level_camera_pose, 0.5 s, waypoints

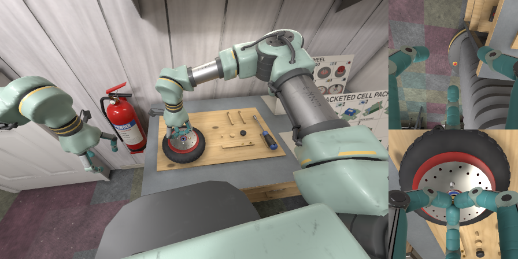R -66 456 362, 1 100 0, 58 0 82, 5, tips 0 -11 132, 8 5 132, -9 5 133. L -314 411 228, 0 100 1, 70 0 71, 70, tips 0 43 147, 37 -21 147, -37 -21 147. Base. Head -13 49. Camera 559, 0 76 65, 100 0 0
R484614341501600500558500582005t500500500i500500500m500500500 L422603307500600501570500571070t500500500i500500500m500500500 B500500500 E500500

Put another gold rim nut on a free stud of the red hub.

R481615340500600500555500584000t500502499i496497497m503498498
